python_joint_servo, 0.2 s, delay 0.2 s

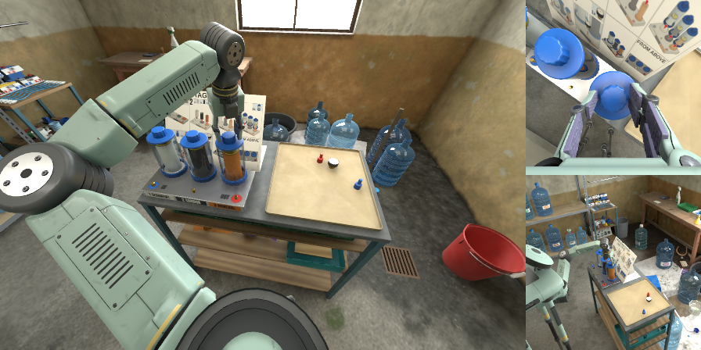R joints -53 106 70 98 84 101 -65, 758 34 232, 23 8 -97, 31 -95 0, 51. Torso joints 585. Camera 237 -10 557, 70 -9 -70, -12 -99 0
arm.servo_j([-0.934, 1.855, 1.222, 1.708, 1.463, 1.765, -1.139])
arm.gripper.move(0.051)
torso.move(0.585)

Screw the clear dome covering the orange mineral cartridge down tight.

arm.servo_j([-0.854, 1.887, 1.301, 1.486, 1.277, 1.847, -1.189])
torso.move(0.583)
